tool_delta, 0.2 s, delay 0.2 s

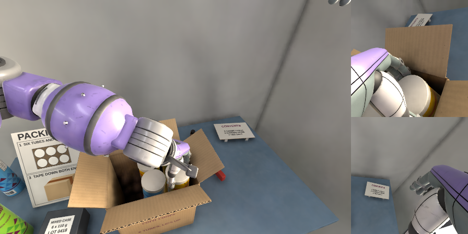R 253 10 284, 0 100 0, 34 0 94, 96, tips 15 -12 123, 21 106 124, 4 106 125, -13 107 122. L 7 412 271, -2 100 -8, -41 -8 -91, 62, tips 15 -6 124, 24 -83 125, 7 -83 125, -10 -43 56. Base. Head 20 38. Camera 678, 0 62 79, 100 0 0

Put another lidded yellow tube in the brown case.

R500500500 L499498523500500500485t500487499i500505500m500506499r500500500 B500500500 E500500
